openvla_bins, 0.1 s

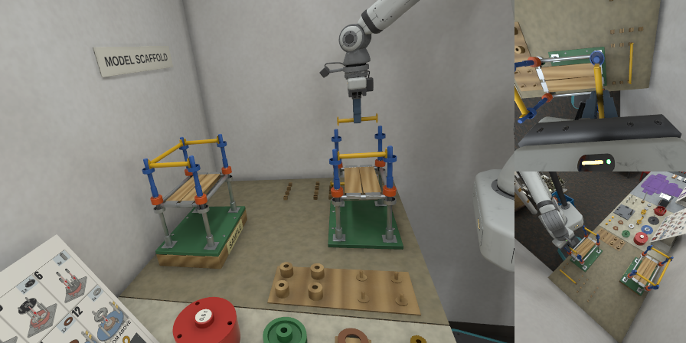R 300 -159 919, 14 92 35, 24 -38 89, 11. Base. Camera 1317, -14 -93 -35

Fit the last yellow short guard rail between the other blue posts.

129 132 129 128 128 128 0 128 128 128
